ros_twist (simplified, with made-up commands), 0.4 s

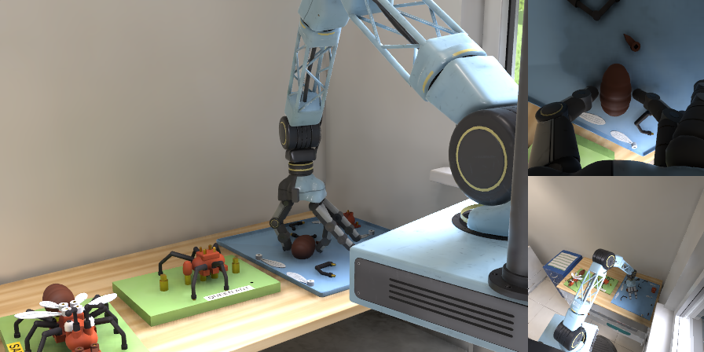R 695 -268 815, -3 -2 -100, -89 -45 3, 59, tips 0 -43 176, 30 125 157, 0 40 178, -30 122 160. Camera -353 921 1361, 69 -69 -23, -71 -70 -2

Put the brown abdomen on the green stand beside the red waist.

twist: {linear: {x: 0.000, y: 0.000, z: 0.000}, angular: {x: 0.00, y: 0.00, z: 0.00}}
gripper: {position: 0.035}
thumb: {thumb_x: 0.000, thumb_y: 0.040, thumb_z: -0.009}
index: {index_x: 0.000, index_y: -0.014, index_z: 0.010}
middle: {middle_x: 0.000, middle_y: -0.061, middle_z: -0.018}
ring: {ring_x: 0.000, ring_y: -0.012, ring_z: 0.011}
